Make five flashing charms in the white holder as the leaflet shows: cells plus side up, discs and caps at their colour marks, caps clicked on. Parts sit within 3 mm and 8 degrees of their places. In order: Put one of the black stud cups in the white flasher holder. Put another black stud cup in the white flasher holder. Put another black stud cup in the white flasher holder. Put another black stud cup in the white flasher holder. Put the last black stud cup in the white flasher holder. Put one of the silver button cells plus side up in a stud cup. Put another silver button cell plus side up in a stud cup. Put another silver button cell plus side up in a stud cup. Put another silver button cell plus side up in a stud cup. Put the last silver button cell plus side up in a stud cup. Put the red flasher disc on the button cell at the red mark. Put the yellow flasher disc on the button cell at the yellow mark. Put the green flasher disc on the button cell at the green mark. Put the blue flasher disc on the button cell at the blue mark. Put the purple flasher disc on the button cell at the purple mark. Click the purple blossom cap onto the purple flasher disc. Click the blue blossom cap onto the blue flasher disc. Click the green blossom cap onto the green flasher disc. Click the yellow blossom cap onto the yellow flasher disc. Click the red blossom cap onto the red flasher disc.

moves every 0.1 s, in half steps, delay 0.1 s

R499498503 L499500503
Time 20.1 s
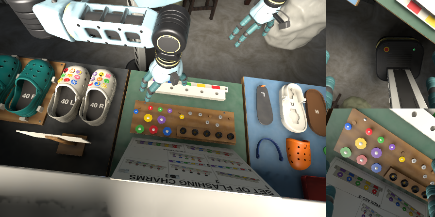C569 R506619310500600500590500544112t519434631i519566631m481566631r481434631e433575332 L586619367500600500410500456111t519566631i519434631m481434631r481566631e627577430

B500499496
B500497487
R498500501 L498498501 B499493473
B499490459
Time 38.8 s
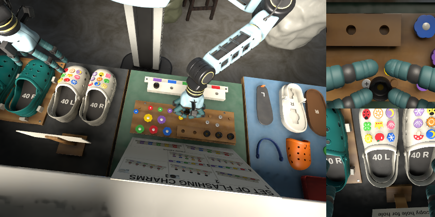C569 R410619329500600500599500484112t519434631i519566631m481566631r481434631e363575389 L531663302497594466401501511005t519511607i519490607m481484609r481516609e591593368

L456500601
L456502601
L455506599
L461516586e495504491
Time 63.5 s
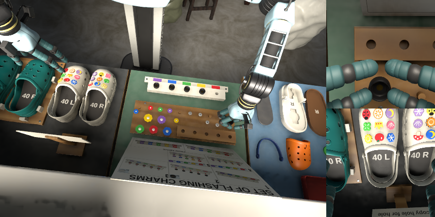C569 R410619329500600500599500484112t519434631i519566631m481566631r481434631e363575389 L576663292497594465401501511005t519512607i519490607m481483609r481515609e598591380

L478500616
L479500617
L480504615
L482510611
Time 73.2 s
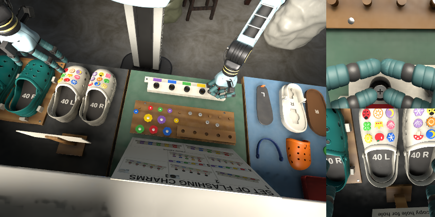C569 R410619329500600500599500484112t519434631i519566631m481566631r481434631e363575389 L570670326496594466401500511000t519506609i519493608m481489609r481511609e604588407

L500494500t500507500i500494500m500497499r500503499
Lt500509501i500491501m500495500r500506500
Lm500495500
L499498503t500504500i500495500
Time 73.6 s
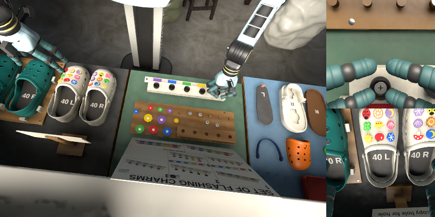C569 R410619329500600500599500484112t519434631i519566631m481566631r481434631e363575389 L570669326496594466401500511007t519512609i519489609m481487609r481513609e604588407

hold
L499498503
L498488501
L499478494500502500500
L495476456494512501500
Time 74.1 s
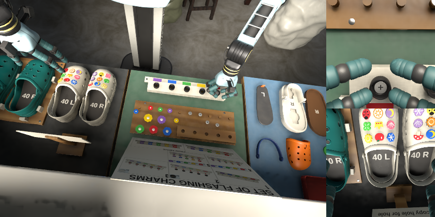C569 R410619329500600500599500484112t519434631i519566631m481566631r481434631e363575389 L570669326496594466401500511016t519516609i519484609m481484609r481516609e604588408

L489486416490522503500
L486492383486530504500
L486498371484532505500
L486500371483532506500
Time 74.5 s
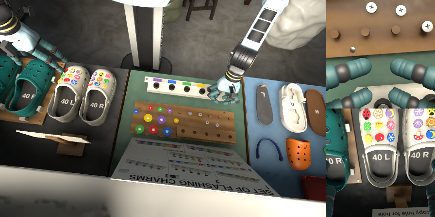C569 R410619329500600500599500484112t519434631i519566631m481566631r481434631e363575389 L569666314491593463402499521016t519516609i519484609m481484609r481516609e604589400

L485506378481532504500e476510409
L489518408483528503500e475510427
L493528441487522501500e481506449
L498524473491514501500
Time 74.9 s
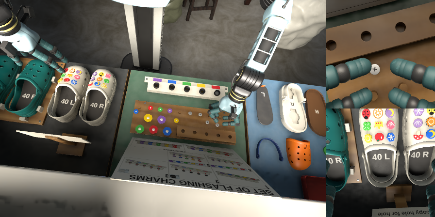C569 R410619329500600500599500484112t519434631i519566631m481566631r481434631e363575389 L566667295482589458407499537016t519516609i519484609m481484609r481516609e600591385

L499514491
hold
hold
hold
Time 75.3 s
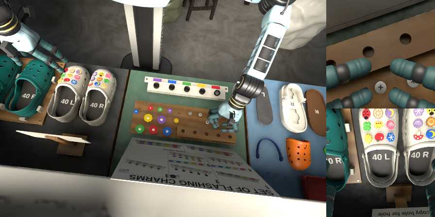C569 R410619329500600500599500484112t519434631i519566631m481566631r481434631e363575389 L566670290478587456411500545016t519516609i519484609m481484609r481516609e598592381

hold
hold
L499510503
L497522502
L497528502
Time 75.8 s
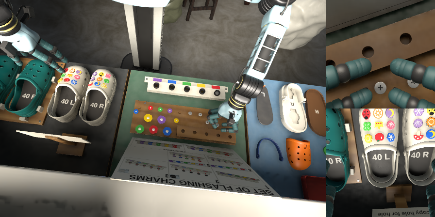C569 R410619329500600500599500484112t519434631i519566631m481566631r481434631e363575389 L566671290478587456411500545016t519516609i519484609m481484609r481516609e598592381

L499526503
hold
L499506503
hold
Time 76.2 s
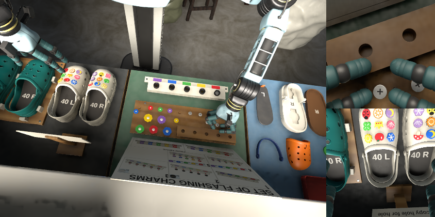C569 R410619329500600500599500484112t519434631i519566631m481566631r481434631e363575389 L566675290478587456411500545016t519516609i519484609m481484609r481516609e597593380

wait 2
L500500500t500495500i500505500m500505500r500495500
L500502500
Lt500495500i500505500m500505500r500495500
Lt500495500i500505500m500505500r500495500
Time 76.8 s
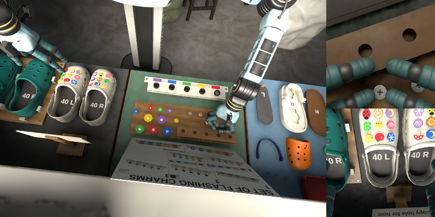C569 R410619329500600500599500484112t519434631i519566631m481566631r481434631e363575389 L566676289478587456411500545008t519512609i519487609m481487609r481512609e597593380

Lt500495500i500505500
Lt500495500i500505500m500500501r500500501
Lt500496500i500505500
Lt500500499i500501499m500502499r500498499
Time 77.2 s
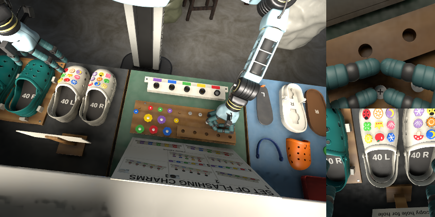C569 R410619329500600500599500484112t519434631i519566631m481566631r481434631e363575389 L566676289478587456411501545000t519507609i519492609m481489609r481511609e597593380

Li500501498m500503498r500497498
L501500502
L499484503
L499468503
L496454509498496501500t500499500
L493452520498490501500
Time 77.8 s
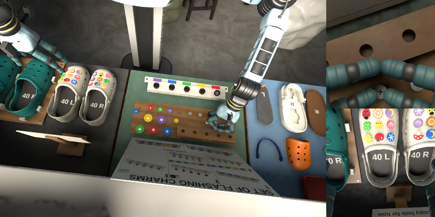C569 R410619329500600500599500484112t519434631i519566631m481566631r481434631e363575389 L566674290478587456410500545000t519507608i519493608m481489609r481511609e598593380

L489460532498486501500
L485472541500486500500
L483482545500486500500
L482490548500488500500
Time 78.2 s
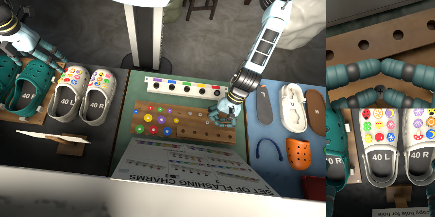C569 R410619329500600500599500484112t519434631i519566631m481566631r481434631e363575389 L564667294481587454408501539000t519507608i519493608m481489609r481511609e600591386

L482494548500488500500
L481498551500488500500
L481498551500486500500
L481500551501486502500
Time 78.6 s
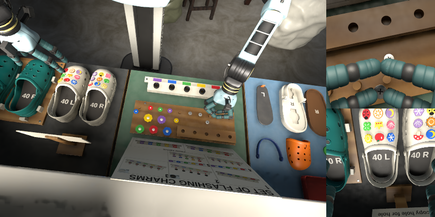C569 R410619329500600500599500484112t519434631i519566631m481566631r481434631e363575389 L562666302485587452405501531000t519507608i519493608m481489609r481511609e602590392

L481500551501486502500
L481500551500486500500
L481498551500486500500
L482498552502486499500
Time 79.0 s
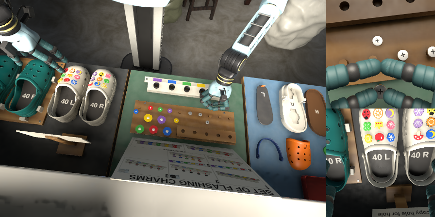C569 R410619329500600500599500484112t519434631i519566631m481566631r481434631e363575389 L559666310489587451403500523000t519507608i519493608m481489609r481511609e603590397

L481498551500488500500
L481500551500488500500
L481500551500488500500
L483502550500486500500
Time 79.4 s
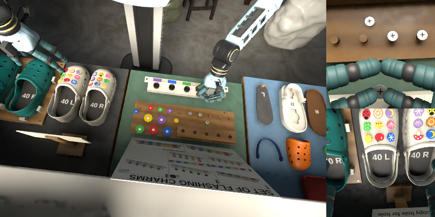C569 R410619329500600500599500484112t519434631i519566631m481566631r481434631e363575389 L556666319493587450401501516000t519507608i519493608m481489609r481511609e604589402

L486506543500488500500
L490512534501490502500
L493510520
hold
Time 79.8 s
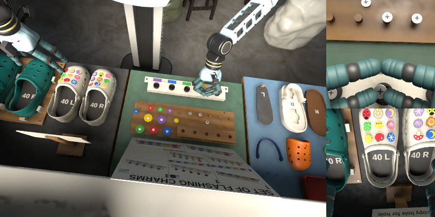C569 R410619329500600500599500484112t519434631i519566631m481566631r481434631e363575389 L554667326496586450400500508000t519507608i519493608m481489609r481511609e604588404

hold
hold
L498504504
L498506504
L498506504
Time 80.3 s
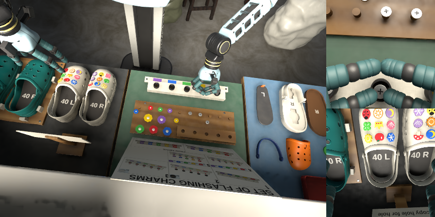C569 R410619329500600500599500484112t519434631i519566631m481566631r481434631e363575389 L553668327496587450400500507000t519507608i519493608m481489609r481511609e604588404

hold
hold
L499500503
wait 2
L499496503t500502500i500498500m500501499r500499499
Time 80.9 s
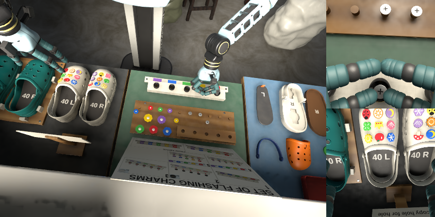C569 R410619329500600500599500484112t519434631i519566631m481566631r481434631e363575389 L553669327496587450400500507000t519507608i519493608m481489609r481511609e604589404

Lt500506501i500494501m500497500r500503500
L501496502t500509501i500491501m500495500r500506500
Lm500495500
Lt500504500
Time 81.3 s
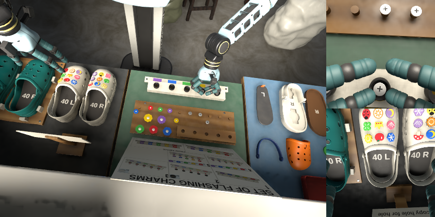C569 R410619329500600500599500484112t519434631i519566631m481566631r481434631e363575389 L553668327496587450400500507011t519514609i519487609m481486609r481514609e604588404

hold
hold
L498486501
L499476491
L504476456
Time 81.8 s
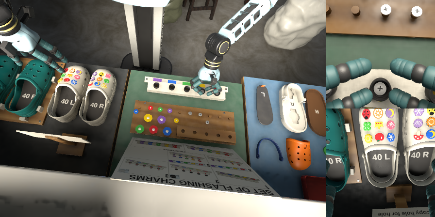C569 R410619329500600500599500484112t519434631i519566631m481566631r481434631e363575389 L553668327496587450400500507016t519516609i519484609m481484609r481517609e604588404

L508486416499502498500
L512494388
L514498375500504500500
L516502374500504500500
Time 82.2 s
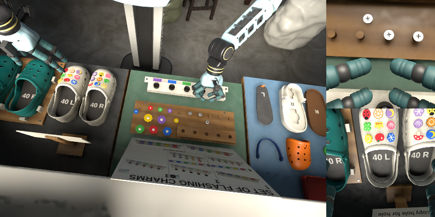C569 R410619329500600500599500484112t519434631i519566631m481566631r481434631e363575389 L554665316496587450400500508016t519516609i519484609m481484609r481517609e603590397

L514508380e472510410
L511520409497504499500e472508426
L507528442e477504446
L503526475
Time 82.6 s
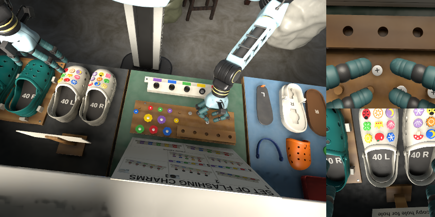C569 R410619329500600500599500484112t519434631i519566631m481566631r481434631e363575389 L556667296495587451401500510016t519516609i519484609m481484609r481517609e599592382

hold
hold
hold
hold
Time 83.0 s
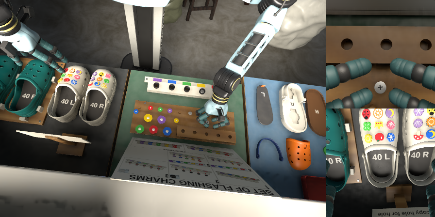C569 R410619329500600500599500484112t519434631i519566631m481566631r481434631e363575389 L557670292495587450401500511016t519516609i519484609m481484609r481517609e597592379

L500512500
L500524500
L500530500
L498524501
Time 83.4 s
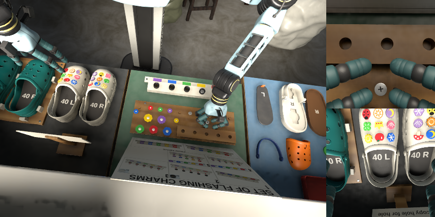C569 R410619329500600500599500484112t519434631i519566631m481566631r481434631e363575389 L557673292495587450401501511016t519516609i519484609m481484609r481517609e597592378

L499514503
hold
hold
L499502503t500495500i500505500m500505501r500495501
hold
